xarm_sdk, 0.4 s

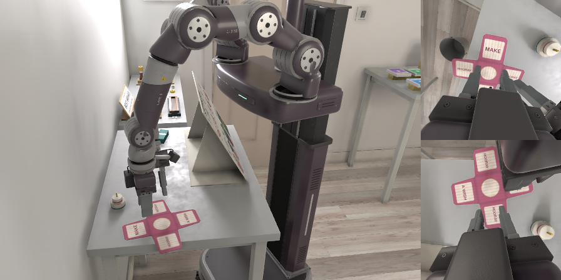R 447 106 57, 4 51 -86, 100 -7 0, 34. L 498 175 77, 2 0 -100, -7 -100 0, 42. Base. Camera 636 896 663, -37 -80 -47, -91 41 1
right.set_servo_cartesian([446.7, 106.2, 57.1, 179.7, -30.5, 86.1])
right.set_gripper_position(308)
left.set_servo_cartesian([497.9, 175.0, 77.0, 179.9, -1.3, -4.2])
left.set_gripper_position(376)
base.move(0.0, 0.0, 0.0)

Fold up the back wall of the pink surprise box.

right.set_servo_cartesian([446.6, 106.4, 57.1, 179.7, -30.5, 86.1])
left.set_servo_cartesian([497.8, 175.1, 77.0, 179.8, -1.7, -4.2])
left.set_gripper_position(322)
